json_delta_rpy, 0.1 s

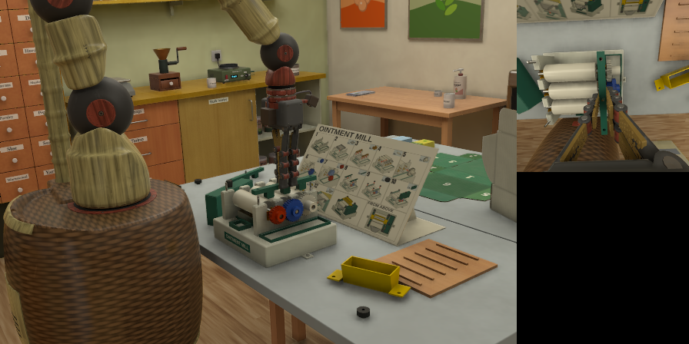R 398 -88 883, -1 0 -100, 10 -100 0, 13. Base. Camera -219 -1152 1254, 44 85 -28, 88 -47 -6

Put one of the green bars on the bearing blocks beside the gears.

{"arm": {"position": {"x": 0.0, "y": -0.2, "z": -1.9}, "grip": 0.00}}
